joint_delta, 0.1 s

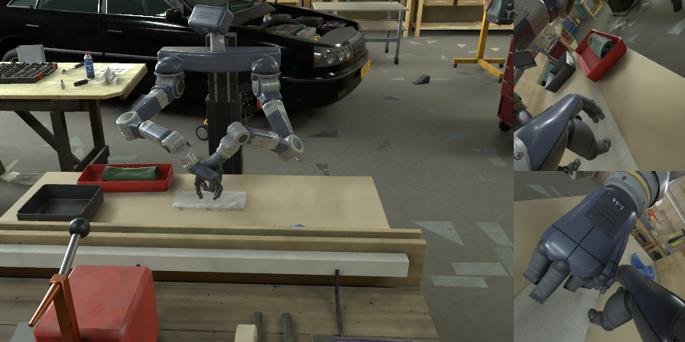R joints 18 73 -79 63 96 -64 -57, 563 10 863, 12 0 -99, -3 100 -1, 36, tips 15 21 124, 24 72 125, 6 72 126, -10 40 66, -21 39 59. L joints 24 47 -58 92 64 -83 -44, 467 7 863, 12 1 -99, -2 100 1, 36, tips 15 -21 124, 23 -72 126, 6 -72 125, -10 -41 66, -21 -39 59. Torso joints 529. Base. Camera 2213 287 1744, -90 -5 -43, -5 100 -1

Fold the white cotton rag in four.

R497481494492486515490501t500500500i500500500m500500500r500500499l500500500 L505479489490483518482501t500500500i500500500m500500500r500500500l500500500
